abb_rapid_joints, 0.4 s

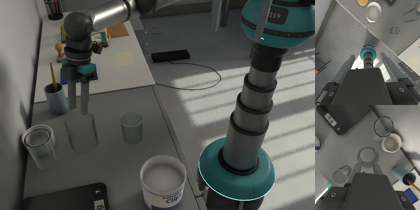R joints 65 46 -51 58 63 -84 4, 548 -382 148, 24 0 -97, 0 -100 0, 31. L joints 128 10 -102 73 -53 97 -118, 401 -22 410, 0 0 -100, 0 -100 0, 80. Torso joints 294. Camera 961 126 686, -65 -39 -65, -51 86 0
T_ROB_R: MoveAbsJ [65.5,46.5,-50.6,58.5,63.4,-84.4,4.1], vmax, fine, tool0;
T_ROB_R: g_MoveTo 31.5;
T_ROB_L: MoveAbsJ [127.6,9.6,-101.7,73.0,-53.4,96.7,-118.2], vmax, fine, tool0;
T_ROB_L: g_MoveTo 80.0;
Set_torso [294.4];

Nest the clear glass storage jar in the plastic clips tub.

T_ROB_R: MoveAbsJ [64.5,46.0,-50.6,57.7,63.0,-82.9,3.7], vmax, fine, tool0;
